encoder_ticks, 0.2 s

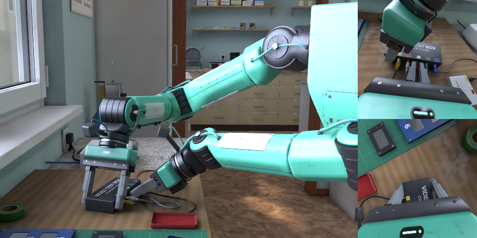R joints 7 64 -12 112 -115 71 -2, 533 -432 21, 38 18 -91, 46 -89 1, 70. L joints 67 -20 -103 77 20 -44 -116, 441 -420 24, 39 -73 -56, -88 -47 0, 10. Torso joints 597. Camera 1045 306 361, -70 -69 -17, -70 71 1
2127,2778,1913,3325,736,2857,2023,70,2806,1823,880,2924,2280,1552,726,10,597

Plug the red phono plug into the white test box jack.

2123,2775,1913,3328,730,2854,2034,60,2813,1831,877,2932,2298,1561,716,25,597
